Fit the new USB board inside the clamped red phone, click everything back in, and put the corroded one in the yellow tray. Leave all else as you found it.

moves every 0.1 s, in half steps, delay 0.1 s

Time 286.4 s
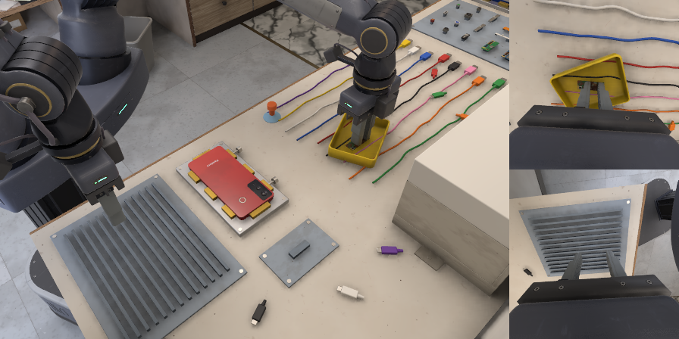C548 R439614344500600500437500577046e377507344 L544635398500600500577500564020e481558441

L499498501
hold
hold
hold
L499486501
L499474501
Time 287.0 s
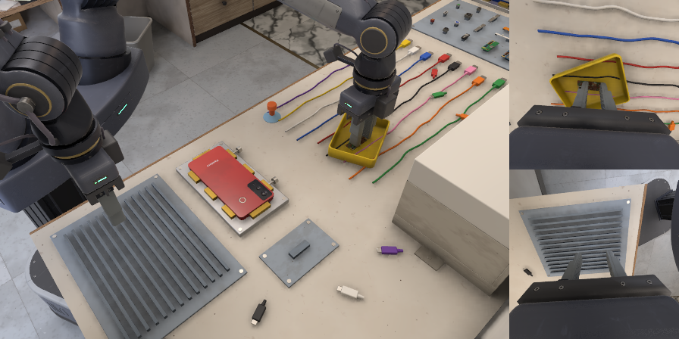C548 R439614344500600500437500577046e377507344 L544635398500600500577500564022e481558441

L499460501
L496452502500500500528
L492460506
L488472513
L476462529
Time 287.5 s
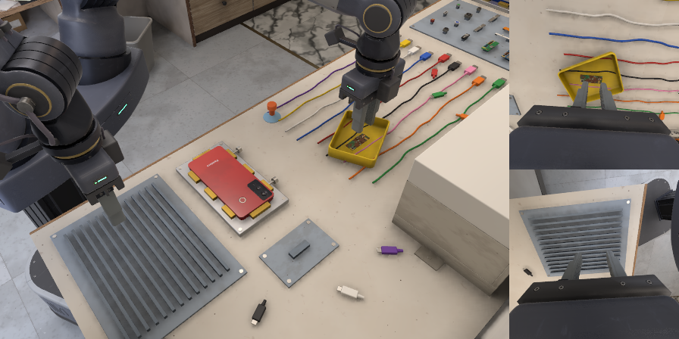C548 R439614344500600500437500577046e377507344 L544625399500600500577500564022e479551443

L462444544
L455434551e471418561
L457436550
L470456535
L484474521500500500500
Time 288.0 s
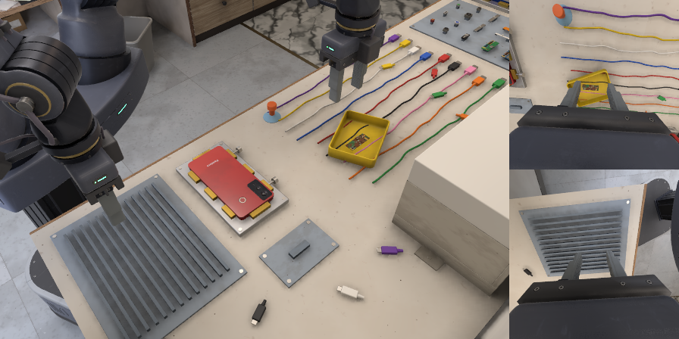C548 R439614344500600500437500577046e377507344 L535612409500600500577500564050e474534454

L492490509
hold
hold
hold
hold
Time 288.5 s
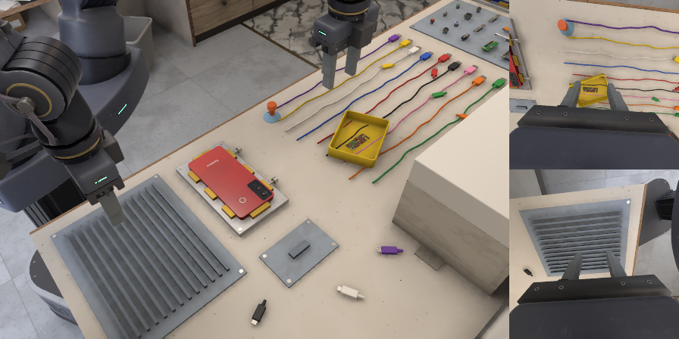C548 R439614344500600500437500577046e378507344 L533609412500600500577500564050e472531457

hold
hold
hold
hold
hold
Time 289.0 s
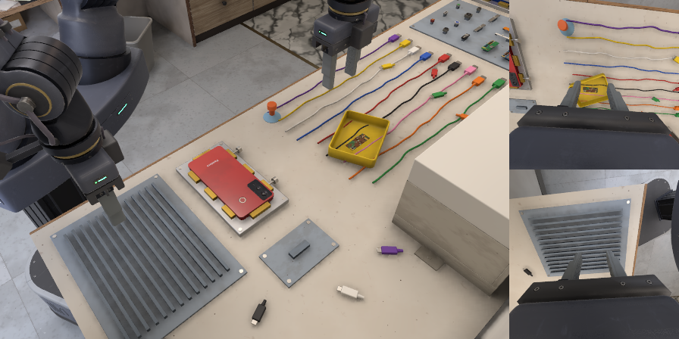C548 R439614344500600500437500577046e377507344 L533609412500600500577500564050e472531457

done
